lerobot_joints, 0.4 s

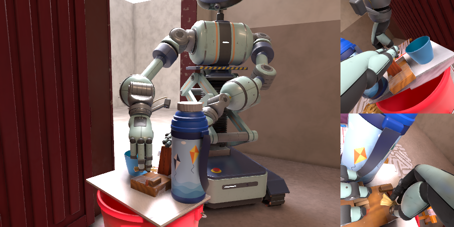R joints 28 40 -15 74 36 -59 10, 620 -470 392, -1 -1 -100, 99 -15 -1, 9, tips 15 33 124, 24 55 126, 6 58 125, -10 42 57. L joints 57 -20 -89 44 37 -23 26, 529 -327 387, 17 -26 -95, -52 79 -31, 30, tips 55 -104 75, 27 -143 97, 5 -153 102, -17 -145 98. Torso joints 14. Camera 1241 -551 634, -96 23 -16, 23 97 1
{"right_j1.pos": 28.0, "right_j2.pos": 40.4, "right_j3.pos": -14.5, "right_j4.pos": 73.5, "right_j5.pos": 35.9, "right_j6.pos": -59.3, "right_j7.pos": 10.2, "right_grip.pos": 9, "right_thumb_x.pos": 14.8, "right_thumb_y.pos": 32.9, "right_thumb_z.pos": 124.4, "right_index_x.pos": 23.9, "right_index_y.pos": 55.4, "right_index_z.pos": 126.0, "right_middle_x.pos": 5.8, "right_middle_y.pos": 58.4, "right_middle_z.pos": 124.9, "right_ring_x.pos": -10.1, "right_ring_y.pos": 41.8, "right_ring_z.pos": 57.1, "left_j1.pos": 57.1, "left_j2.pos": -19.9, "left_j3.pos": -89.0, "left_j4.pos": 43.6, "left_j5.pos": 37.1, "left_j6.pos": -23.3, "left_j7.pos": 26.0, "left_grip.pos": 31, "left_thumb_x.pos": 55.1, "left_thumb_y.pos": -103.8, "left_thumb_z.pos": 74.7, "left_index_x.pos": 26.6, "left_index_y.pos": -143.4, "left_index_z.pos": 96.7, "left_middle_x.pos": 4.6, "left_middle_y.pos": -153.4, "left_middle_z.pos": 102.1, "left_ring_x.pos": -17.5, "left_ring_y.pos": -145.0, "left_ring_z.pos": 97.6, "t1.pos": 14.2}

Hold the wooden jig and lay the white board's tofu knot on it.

{"right_j1.pos": 26.0, "right_j2.pos": 39.0, "right_j3.pos": -14.9, "right_j4.pos": 74.0, "right_j5.pos": 34.0, "right_j6.pos": -57.2, "right_j7.pos": 11.7, "right_grip.pos": 0, "right_thumb_x.pos": 15.8, "right_thumb_y.pos": 36.9, "right_thumb_z.pos": 123.4, "right_index_x.pos": 22.9, "right_index_y.pos": 52.4, "right_index_z.pos": 125.0, "right_middle_x.pos": 5.8, "right_middle_y.pos": 57.4, "right_middle_z.pos": 124.9, "right_ring_x.pos": -10.1, "right_ring_y.pos": 41.8, "right_ring_z.pos": 57.0, "left_j1.pos": 57.4, "left_j2.pos": -20.1, "left_j3.pos": -89.4, "left_j4.pos": 43.0, "left_j5.pos": 38.5, "left_j6.pos": -23.9, "left_j7.pos": 25.2, "left_grip.pos": 27, "left_thumb_x.pos": 55.9, "left_thumb_y.pos": -103.5, "left_thumb_z.pos": 75.1, "left_index_x.pos": 26.6, "left_index_y.pos": -143.5, "left_index_z.pos": 97.3, "left_middle_x.pos": 4.4, "left_middle_y.pos": -146.2, "left_middle_z.pos": 109.7, "left_ring_x.pos": -17.3, "left_ring_y.pos": -144.7, "left_ring_z.pos": 97.9, "t1.pos": 14.1}
